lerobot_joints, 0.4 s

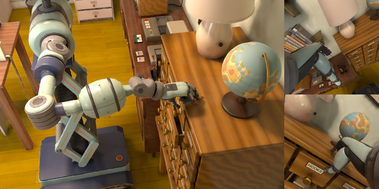R joints 59 101 -52 107 -103 32 -158, 531 -548 1198, 47 -2 -88, 88 -4 47, 42, tips 15 7 125, 15 86 125, 6 44 75, -10 40 67. L joints 147 9 -86 88 109 -98 81, 378 -67 1436, 0 0 -100, -100 0 0, 96, tips 15 12 123, 21 -106 124, 4 -106 125, -13 -107 122. Torso joints 463. Camera 242 -1249 1994, 12 69 -71, 98 -20 -3
{"right_j1.pos": 58.6, "right_j2.pos": 100.8, "right_j3.pos": -51.6, "right_j4.pos": 107.2, "right_j5.pos": -102.5, "right_j6.pos": 31.8, "right_j7.pos": -157.9, "right_grip.pos": 44, "right_thumb_x.pos": 15.4, "right_thumb_y.pos": 7.5, "right_thumb_z.pos": 124.7, "right_index_x.pos": 15.3, "right_index_y.pos": 86.0, "right_index_z.pos": 125.4, "right_middle_x.pos": 6.0, "right_middle_y.pos": 43.7, "right_middle_z.pos": 74.6, "right_ring_x.pos": -10.1, "right_ring_y.pos": 40.3, "right_ring_z.pos": 66.7, "left_j1.pos": 147.4, "left_j2.pos": 8.6, "left_j3.pos": -85.6, "left_j4.pos": 87.7, "left_j5.pos": 109.3, "left_j6.pos": -97.9, "left_j7.pos": 81.1, "left_grip.pos": 100, "left_thumb_x.pos": 15.0, "left_thumb_y.pos": 12.0, "left_thumb_z.pos": 123.1, "left_index_x.pos": 21.1, "left_index_y.pos": -105.6, "left_index_z.pos": 124.2, "left_middle_x.pos": 4.0, "left_middle_y.pos": -106.2, "left_middle_z.pos": 125.3, "left_ring_x.pos": -12.6, "left_ring_y.pos": -106.9, "left_ring_z.pos": 121.5, "t1.pos": 463.4}

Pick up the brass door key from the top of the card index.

{"right_j1.pos": 58.4, "right_j2.pos": 102.5, "right_j3.pos": -52.4, "right_j4.pos": 108.4, "right_j5.pos": -102.1, "right_j6.pos": 30.6, "right_j7.pos": -157.5, "right_grip.pos": 43, "right_thumb_x.pos": 15.4, "right_thumb_y.pos": 7.4, "right_thumb_z.pos": 124.7, "right_index_x.pos": 15.8, "right_index_y.pos": 84.5, "right_index_z.pos": 125.5, "right_middle_x.pos": 6.0, "right_middle_y.pos": 43.0, "right_middle_z.pos": 74.0, "right_ring_x.pos": -10.1, "right_ring_y.pos": 41.0, "right_ring_z.pos": 66.2, "left_j1.pos": 147.4, "left_j2.pos": 8.6, "left_j3.pos": -85.6, "left_j4.pos": 87.7, "left_j5.pos": 109.3, "left_j6.pos": -97.9, "left_j7.pos": 81.1, "left_grip.pos": 100, "left_thumb_x.pos": 15.0, "left_thumb_y.pos": 11.9, "left_thumb_z.pos": 123.1, "left_index_x.pos": 21.1, "left_index_y.pos": -105.6, "left_index_z.pos": 124.2, "left_middle_x.pos": 4.0, "left_middle_y.pos": -106.2, "left_middle_z.pos": 125.3, "left_ring_x.pos": -12.6, "left_ring_y.pos": -106.9, "left_ring_z.pos": 121.5, "t1.pos": 463.4}
